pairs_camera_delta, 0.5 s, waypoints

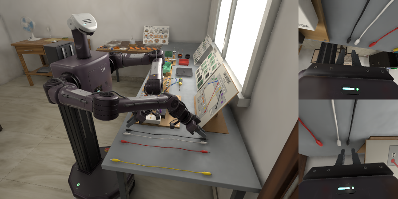R 280 176 904, 72 61 34, 3 -51 86, 21. L -114 134 967, -70 61 38, -3 51 -86, 21. Base. Camera 657, -1 -86 -50

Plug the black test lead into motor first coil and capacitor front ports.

R: position x=+1 y=+26 z=+14 rotation rx=-0.5 ry=+4.4 rz=+2.6 | L: position x=+1 y=+34 z=+22 rotation rx=+0.0 ry=-0.4 rz=-0.2
